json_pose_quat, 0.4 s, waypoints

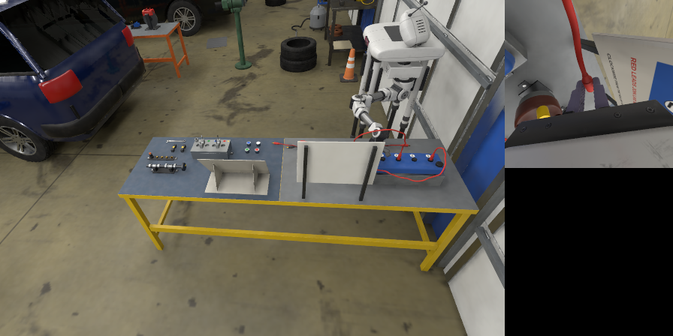R 876 -309 181, 42 -32 -85, 85 -19 49, 17. Base. Camera 2075 -694 1356, -70 -16 -69, -13 99 -10
{"arm": {"position": [0.876, -0.309, 0.181], "rotation": [0.264, 0.769, 0.578, 0.076], "gripper": 0.017}, "base": [0.000, 0.000, 0.000]}

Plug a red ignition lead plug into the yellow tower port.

{"arm": {"position": [0.854, -0.277, 0.206], "rotation": [0.226, 0.841, 0.450, 0.196], "gripper": 0.000}}
